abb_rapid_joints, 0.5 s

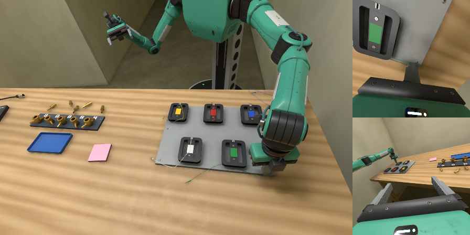R joints 25 29 8 114 -85 77 -26, 574 -231 185, 40 90 -16, 90 -42 -15, 110. L joints 85 52 -77 35 -101 92 27, 680 691 33, -2 4 -100, -70 71 4, 0. Torso joints 497. Camera 1005 723 586, -40 -55 -74, -71 70 -13
T_ROB_R: MoveAbsJ [25.1,28.5,7.6,114.2,-85.3,77.3,-26.1], vmax, fine, tool0;
T_ROB_R: g_MoveTo 110.0;
T_ROB_L: MoveAbsJ [84.5,51.7,-77.4,34.5,-101.1,91.8,26.8], vmax, fine, tool0;
T_ROB_L: g_MoveTo 0.0;
Set_torso [496.7];

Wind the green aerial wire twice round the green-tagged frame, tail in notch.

T_ROB_L: MoveAbsJ [83.1,55.4,-77.6,44.2,-101.5,96.0,53.3], vmax, fine, tool0;
